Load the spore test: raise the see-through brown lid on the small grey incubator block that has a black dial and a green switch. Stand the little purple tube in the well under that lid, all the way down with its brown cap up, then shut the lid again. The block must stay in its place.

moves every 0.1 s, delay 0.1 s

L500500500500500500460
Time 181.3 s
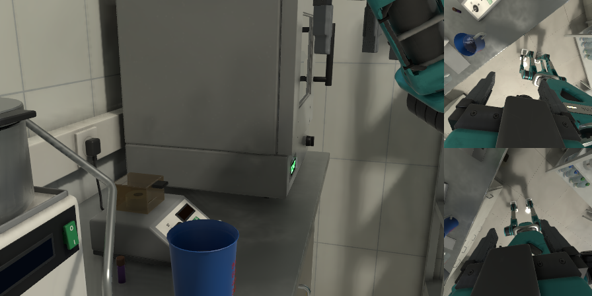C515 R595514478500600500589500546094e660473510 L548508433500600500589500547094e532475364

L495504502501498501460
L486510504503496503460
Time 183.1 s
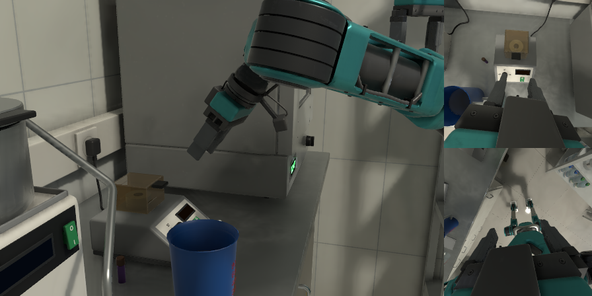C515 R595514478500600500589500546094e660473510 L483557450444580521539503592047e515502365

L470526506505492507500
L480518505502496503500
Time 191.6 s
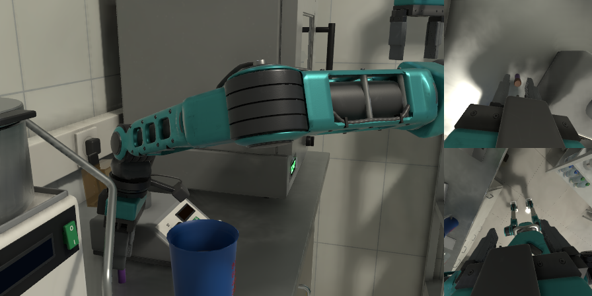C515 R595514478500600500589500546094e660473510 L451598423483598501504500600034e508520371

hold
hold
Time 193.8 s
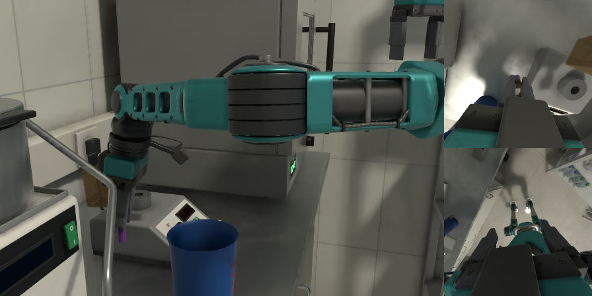C515 R595514478500600500589500546094e660473510 L451579429482598502512500599015e508521372

L502474544500509500500
L503482549499509501500
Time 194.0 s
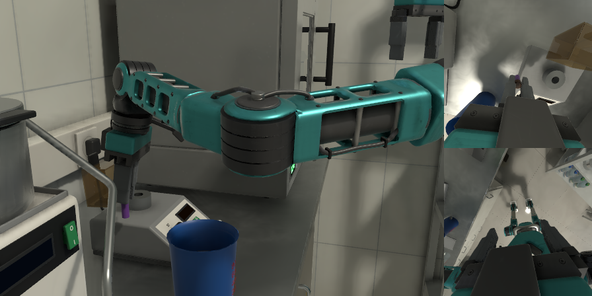C515 R595514478500600500589500546094e660473510 L451571437483599504518499598015e506532379

L503489548499508501500
L502499537500505500500
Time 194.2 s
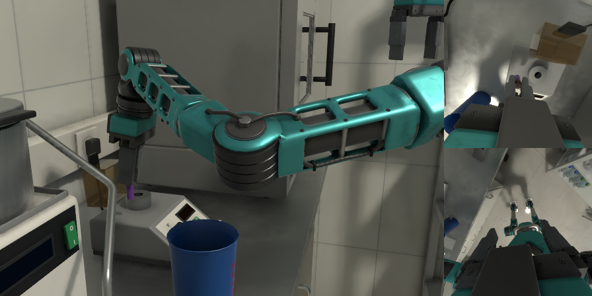C515 R595514478500600500589500546094e660473510 L452567447483599504525500597015e504538390

L501506524
L501506511501501500500
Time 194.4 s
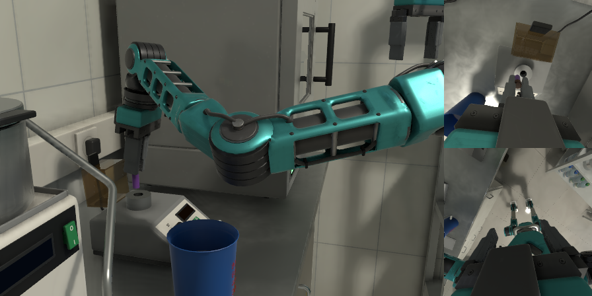C515 R595514478500600500589500546094e660473510 L453567457484599505529500596015e503540401

L500503504
hold
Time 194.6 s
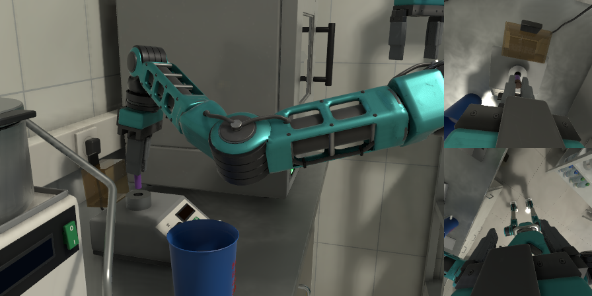C515 R595514478500600500589500546094e660473510 L453568459484599505530500595015e503540401

hold
hold
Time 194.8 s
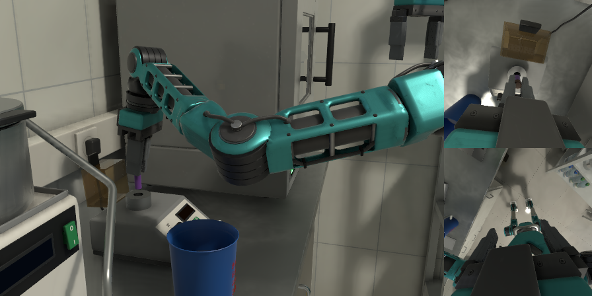C515 R595514478500600500589500546094e660473510 L453568459484598506530500595015e503540401

L500503500
L500507500
L500511500
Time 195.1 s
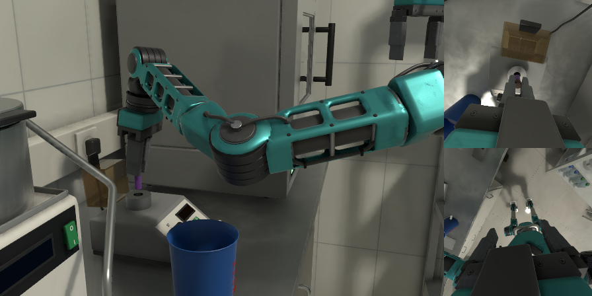C515 R595514478500600500589500546094e660473510 L453568459484598506530500595015e503541401

L500513500
L500514500
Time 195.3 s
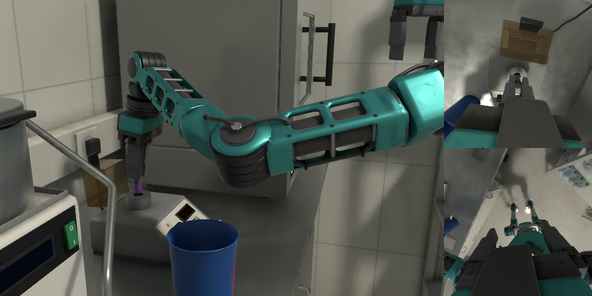C515 R595514478500600500589500546094e660473510 L453571459484599505530500595015e504541401

L500514500
L500512500
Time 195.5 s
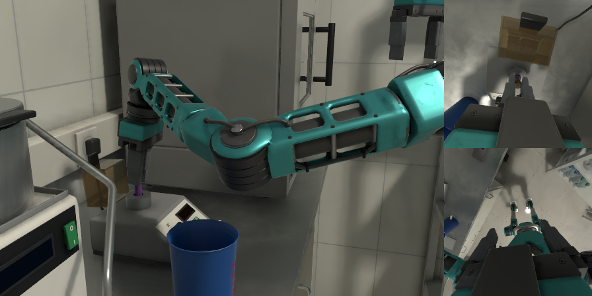C515 R595514478500600500589500546094e660473510 L453574459484598505530500595015e504542400

L500509500
hold
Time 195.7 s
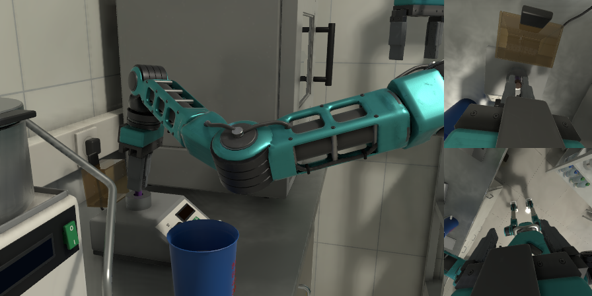C515 R595514478500600500589500546094e660473510 L453577459484599505530500595015e504543399

hold
hold
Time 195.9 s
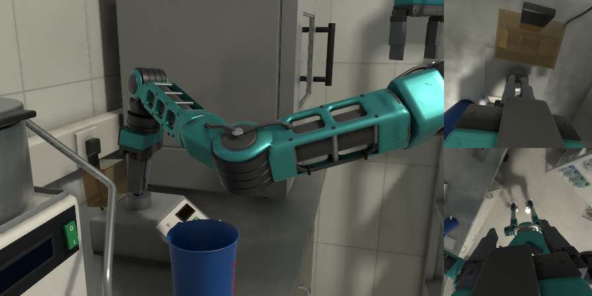C515 R595514478500600500589500546094e660473510 L453578459483598506530500595015e504543399

L500501500500500500510
L500501500500500500507
hold
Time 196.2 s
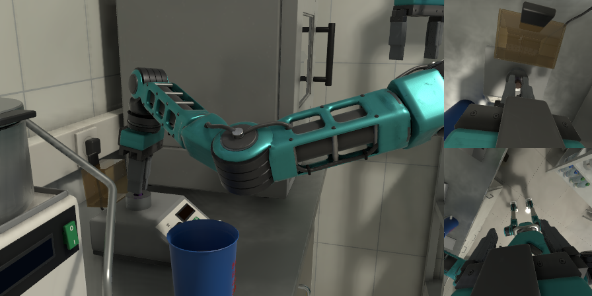C515 R595514478500600500589500546094e660473510 L453578459483598506530500595017e504543399

hold
L500495500500500500508
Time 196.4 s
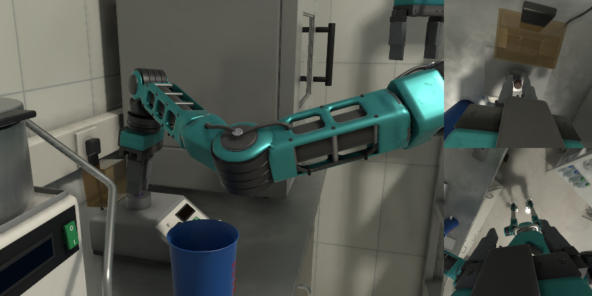C515 R595514478500600500589500546094e660473510 L453578459483598506530500595022e504543399

L499487500
L494477502500500503524
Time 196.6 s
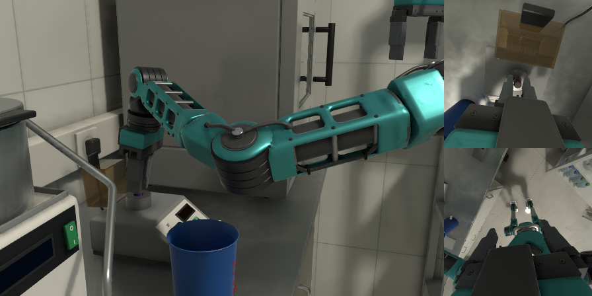C515 R595514478500600500589500546094e660473510 L453576459483598506530500595026e504543399

L487468505501500506500
L478465507503500508500
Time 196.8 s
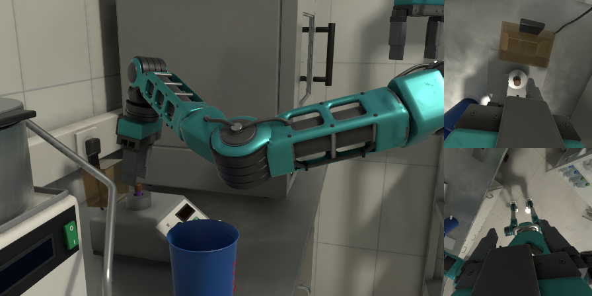C515 R595514478500600500589500546094e660473510 L451571460480598506530500595044e504541400

L468468509503500509500
L463477511503500509500
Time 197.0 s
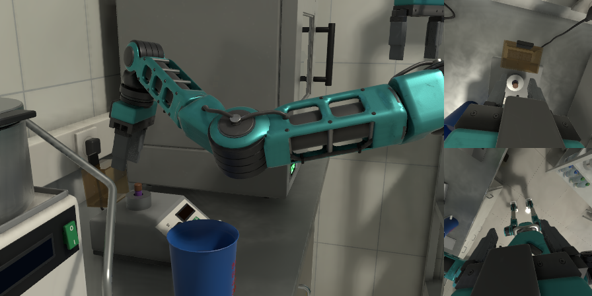C515 R595514478500600500589500546094e660473510 L443561462473596509530500595046e503537406

L465491512502500509500
L471502509501500507500
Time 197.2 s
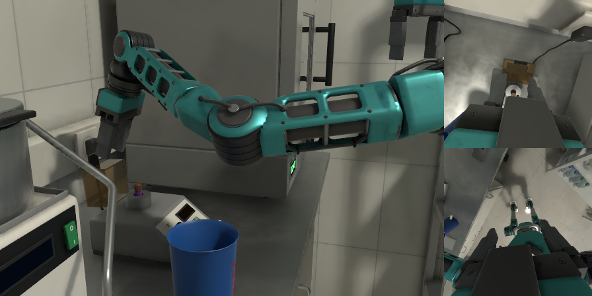C515 R595514478500600500589500546094e660473510 L437559464468594510530500595046e502535409

L480509506
L488511503
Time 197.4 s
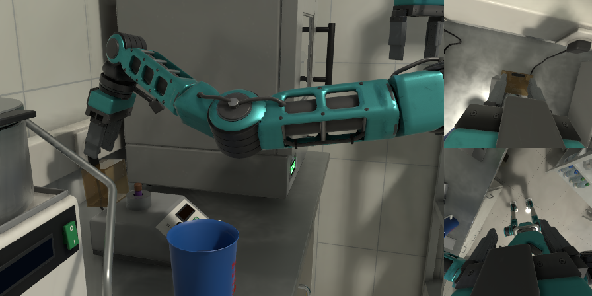C515 R595514478500600500589500546094e660473510 L431560466465593511530500595046e503534413

L493510502
L496506501
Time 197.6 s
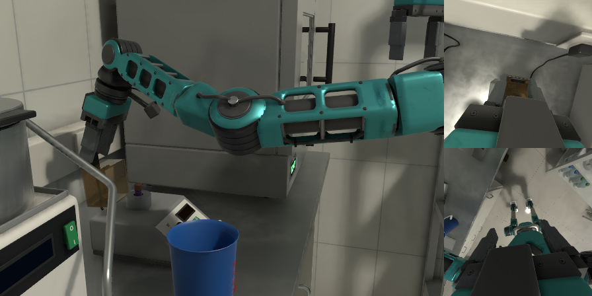C515 R595514478500600500589500546094e660473510 L429562466465593511530500595046e503533415

hold
hold
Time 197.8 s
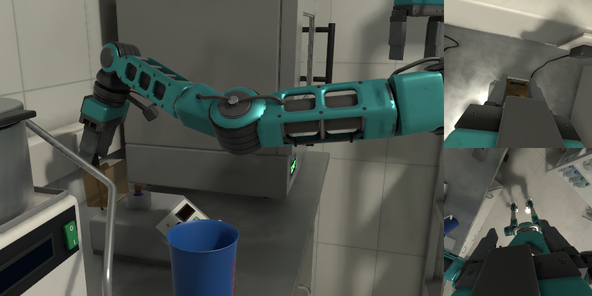C515 R595514478500600500589500546094e660473510 L428563466464593511530500595046e503533416

L500500500501500500460
L500500500501500500460
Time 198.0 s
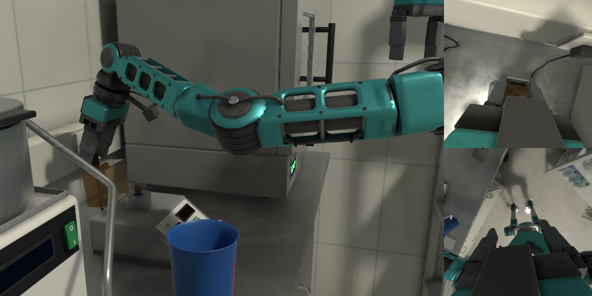C515 R595514478500600500589500546094e660473510 L429563466464593511530500595046e503533416

L500500500500500500460
hold
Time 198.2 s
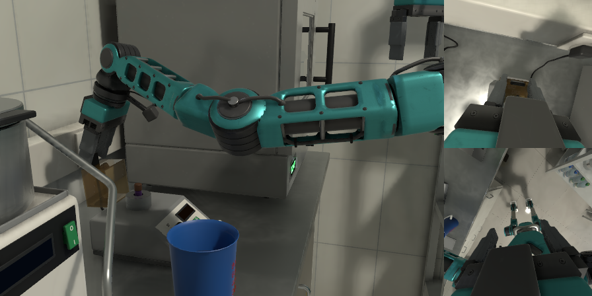C515 R595514478500600500589500546094e660473510 L428563466464593511530500595041e503534416

L500500501500500500464
hold
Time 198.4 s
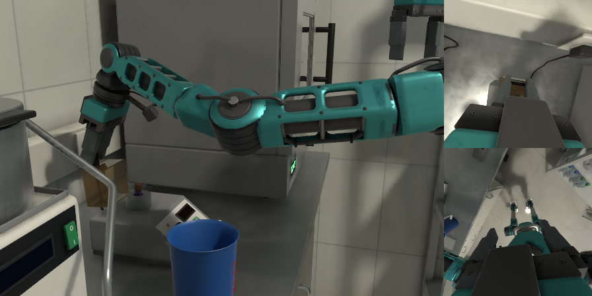C515 R595514478500600500589500546094e660473510 L428563466464593511530500595030e503533416

hold
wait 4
L507496498501500502500
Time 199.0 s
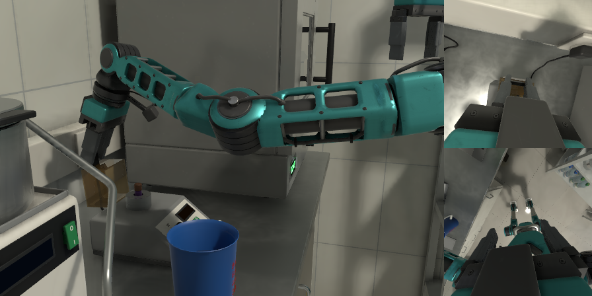C515 R595514478500600500589500546094e660473510 L428563466464593511530500595029e503533416

L516493496501500504500
L528491492502500505500e500515463
